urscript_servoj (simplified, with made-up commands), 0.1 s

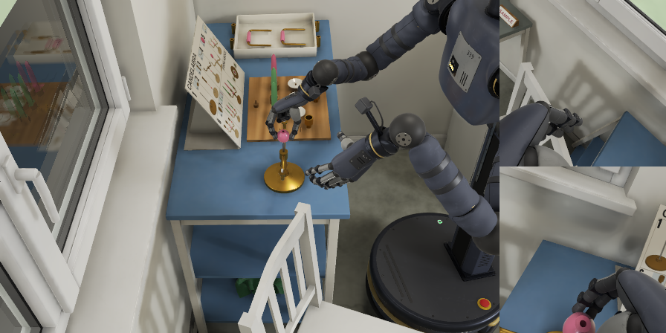R joints 34 18 -36 108 10 -89 68, 586 -91 189, 15 30 -94, 93 -38 3, 31, tips 15 23 124, 24 69 125, 6 69 125, -10 43 56, -22 42 51. L joints 44 47 -14 118 63 -90 102, 552 218 394, 25 -80 -55, -75 -52 42, 96, tips 15 12 123, 21 -106 124, 4 -106 125, -13 -107 122, -28 -104 102. Torso joints 769. Base. Camera 843 1122 1332, -9 -69 -72, -98 18 -6
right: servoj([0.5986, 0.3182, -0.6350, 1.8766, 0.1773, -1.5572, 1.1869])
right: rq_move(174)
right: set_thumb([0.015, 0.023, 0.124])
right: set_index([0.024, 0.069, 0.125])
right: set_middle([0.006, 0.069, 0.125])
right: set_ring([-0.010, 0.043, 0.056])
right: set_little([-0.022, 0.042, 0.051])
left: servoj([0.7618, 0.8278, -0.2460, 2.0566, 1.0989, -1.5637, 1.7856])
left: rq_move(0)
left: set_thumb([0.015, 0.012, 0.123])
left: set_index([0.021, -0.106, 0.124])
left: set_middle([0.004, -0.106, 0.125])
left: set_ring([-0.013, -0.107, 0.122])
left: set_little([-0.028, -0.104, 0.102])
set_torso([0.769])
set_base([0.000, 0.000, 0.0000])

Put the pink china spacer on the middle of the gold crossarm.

right: servoj([0.5911, 0.3196, -0.6368, 1.8725, 0.1726, -1.5470, 1.1881])
right: rq_move(212)
right: set_thumb([0.016, 0.035, 0.122])
right: set_index([0.023, 0.064, 0.124])
right: set_middle([0.006, 0.061, 0.122])
right: set_ring([-0.011, 0.043, 0.056])
right: set_little([-0.021, 0.042, 0.051])
set_base([0.000, 0.000, 0.0001])
